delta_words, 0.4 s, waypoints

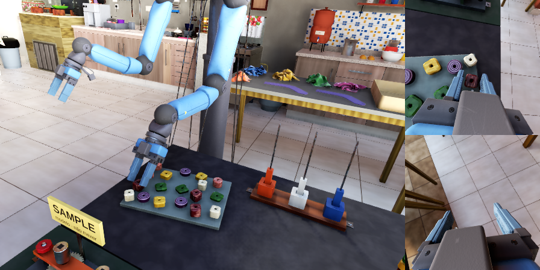R -570 348 1021, -38 82 -43, -75 0 67, 94. L -171 487 668, -32 77 -56, -87 0 49, 40. Base. Camera 536, 3 43 90, 100 -6 0

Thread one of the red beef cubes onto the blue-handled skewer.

R right 0 L down 14 tipaway 0 B500500500
